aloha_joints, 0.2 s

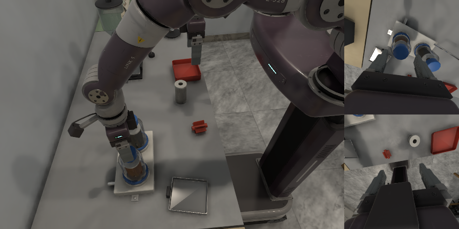R joints -16 10 24 124 0 22 16, 331 -113 302, 0 0 -100, 0 -100 0, 94. L joints -2 56 13 70 0 41 -163, 561 172 208, 1 0 -100, 25 -97 0, 71. Torso joints 853. Base. Camera 431 506 709, -1 -65 -76, -100 8 -5
[-0.037, 0.974, 0.220, 1.221, -0.007, 0.716, -2.851, 0.76, -0.274, 0.177, 0.426, 2.156, -0.001, 0.382, 0.275, 1.00, 0.853, 0.000, 0.000, 0.000]

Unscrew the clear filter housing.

[-0.036, 1.010, 0.233, 1.207, -0.007, 0.681, -2.852, 0.76, -0.274, 0.177, 0.426, 2.156, -0.001, 0.383, 0.274, 1.00, 0.853, 0.000, 0.000, -0.001]
